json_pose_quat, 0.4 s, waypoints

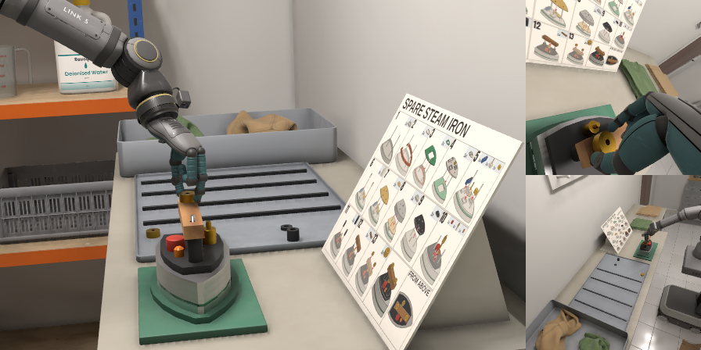R 509 43 152, 0 0 -100, 51 -86 0, 19, tips 13 17 104, 13 62 106, 6 36 62. Base. Camera 453 -1154 467, 14 96 -24, 99 -15 -4
{"arm": {"position": [0.509, 0.043, 0.152], "rotation": [0.002, -0.965, -0.262, 0.002], "gripper": 0.019, "thumb": [0.013, 0.017, 0.104], "index": [0.013, 0.062, 0.106], "middle": [0.006, 0.036, 0.062]}, "base": [0.000, 0.000, 0.000]}

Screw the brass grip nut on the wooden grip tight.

{"arm": {"position": [0.507, 0.045, 0.151], "rotation": [0.003, -0.752, -0.659, 0.002], "gripper": 0.020, "middle": [0.006, 0.037, 0.062]}}
